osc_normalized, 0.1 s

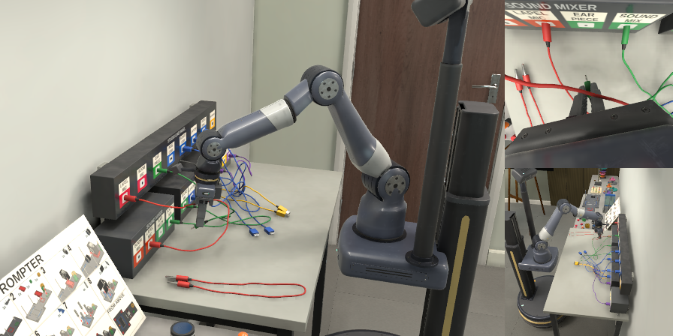R 547 271 90, 12 4 -99, 33 -94 1, 10. Base. Camera 92 1609 758, 21 -92 -34, -97 -24 3

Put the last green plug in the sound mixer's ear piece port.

[0.116, 0.012, 0.003, 0.009, -0.082, -0.156, 1.00, 0.000, 0.000, 0.000]
